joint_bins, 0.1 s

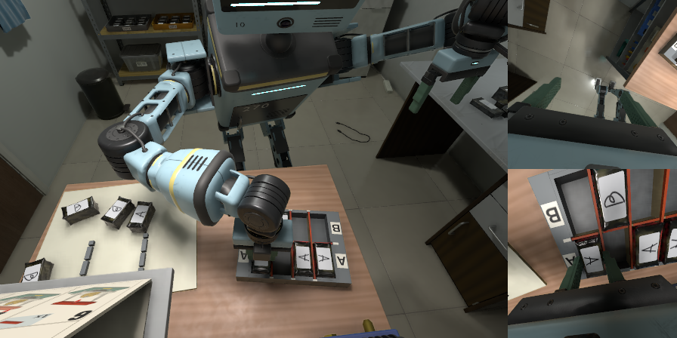R joints 131 32 -89 82 -86 94 71, 602 -187 48, 0 0 -100, 35 94 0, 38. L joints 161 54 -90 103 -62 112 -125, 449 294 248, 0 0 -100, 0 -100 0, 110. Torso joints 266. Base. Camera 810 -266 595, -63 19 -76, 29 96 0

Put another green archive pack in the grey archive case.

128 128 128 128 128 128 128 123 128 128 128 128 128 128 128 255 128 128 128 128
